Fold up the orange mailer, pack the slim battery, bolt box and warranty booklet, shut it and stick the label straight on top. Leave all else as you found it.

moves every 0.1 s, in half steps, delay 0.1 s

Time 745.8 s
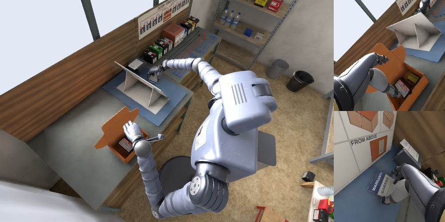C558 R498768502499600500409499541052t515501624i515592625m506544574r490540566l479539559e572678451 L480713346488597523544526414096t516512623i521394624m504394626r487393621l472395602e517724258

hold
hold
hold
hold
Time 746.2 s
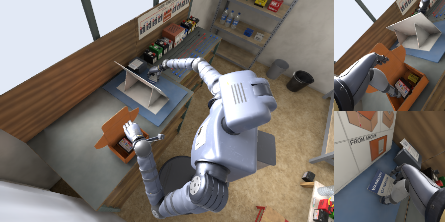C558 R498768502499600500409499541052t516501624i515592625m506544574r490540566l479539559e572678451 L480713346488597523544526414096t516512623i521394624m504394626r487393621l472395602e517724258

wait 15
Rt500501501
hold
hold
hold
hold
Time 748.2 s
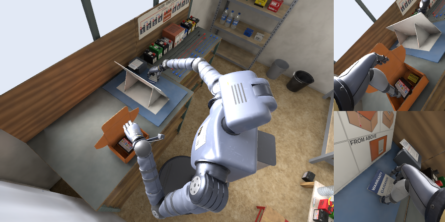C558 R498768502499600500409499541052t516501625i515592625m506544574r490540566l479539559e572678451 L480713346488597523544526414096t516512623i521394624m504394626r487393621l472395602e517724258

Rt500501500
hold
hold
Rt500501499
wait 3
Rt500501500
hold
hold
R498504499
R498506499t500501501
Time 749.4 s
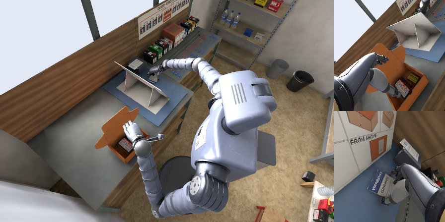C558 R498769502499600500409499541053t515500624i515592625m506544574r490540566l479539559e572678451 L480713346488597523544526414096t516512623i521394624m504394626r487393621l472395602e517724258

R500508500
hold
R502510499
hold
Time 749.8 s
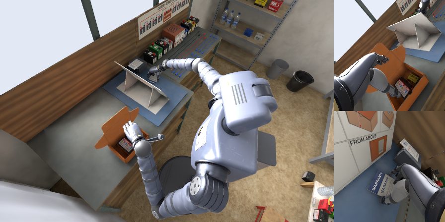C558 R498769502499600500409500541053t515500624i515592625m506544574r490540566l479539559e571678451 L480713346488597523544526414096t516512623i521394624m504394626r487393621l472395602e517724258

hold
Rt501502500
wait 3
Ri500500501
Rt501503501
hold
hold
Rt500503500
